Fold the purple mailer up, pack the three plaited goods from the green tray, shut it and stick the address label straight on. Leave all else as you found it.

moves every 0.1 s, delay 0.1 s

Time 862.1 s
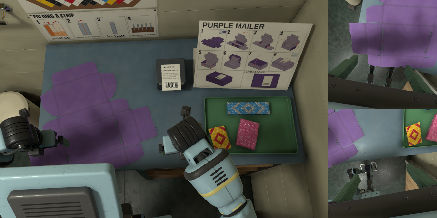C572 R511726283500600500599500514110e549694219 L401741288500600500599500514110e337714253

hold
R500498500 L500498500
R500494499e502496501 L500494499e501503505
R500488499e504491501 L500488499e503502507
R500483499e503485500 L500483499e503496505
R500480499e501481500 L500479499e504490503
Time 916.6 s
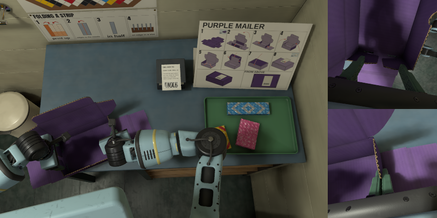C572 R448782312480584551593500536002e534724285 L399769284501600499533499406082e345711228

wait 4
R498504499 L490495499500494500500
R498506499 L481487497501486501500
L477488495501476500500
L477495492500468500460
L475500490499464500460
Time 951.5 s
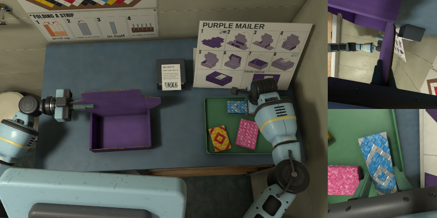C572 R585783335500600500506500600050e587715259 L434747328600508505495501600003e356744251

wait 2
R500484500 L500500502498500500500
R499466500 L500501504495500500500
R496452499 L499501505493500500500
R490449497 L500502505493500500500
R472461491500499500500e505481496 L500502504494500500500
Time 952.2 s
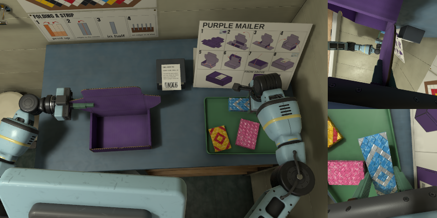C572 R583767334500600500506500600050e589708258 L434747330600508504495509599003e358743253

R454478485500498500500 L500502502496500500500
R445490482500497500500 L500502501
R442496482
R441499481499498501500e495498505
R441499481499497501500e492497508
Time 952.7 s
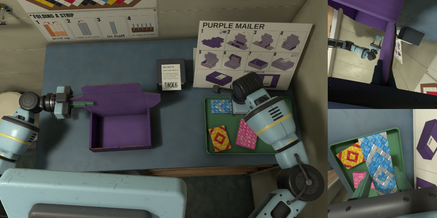C572 R560758327501600501503499600050e590705256 L434747331600508504495513599003e358742254

R441499482e488498512 L500502500499500500500
R442499482500498500500e484499515
R442499482500497500500e481499517
R442498482499497501500e477498519
R442499482499497501500e474499520
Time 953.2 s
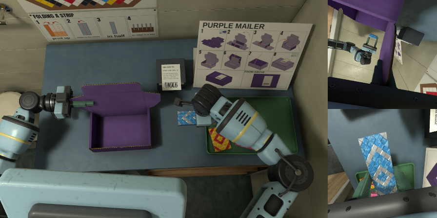C572 R525757316501600500498500600050e580703266 L434747331600508504495513599003e358742254

R442498485e470498521
R441500489500498500500e463500523
R440499493e457499523
R440499497e453499521
R440500499e451499518
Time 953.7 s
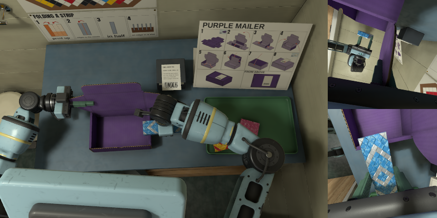C572 R493756310501600500494500600050e558702277 L434747331600508504495513599003e358742254

R440501500500500501500e448499515
R440502500
R443508501
R449519501
R468537502
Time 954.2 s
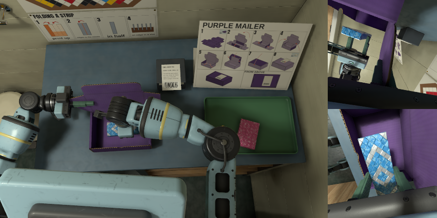C572 R461759309500600499494501600050e529705283 L434747331600508504495513599003e358742254

R487551503e486525499
R498547503e495522499
R500535502e498517499
R500521501
R500512500
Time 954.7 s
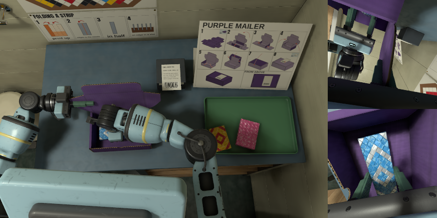C572 R454781310500600500495500600050e524716282 L434747331600508504495513599003e358742254

R501507500
R501505500
hold
hold
R500501501500500500516
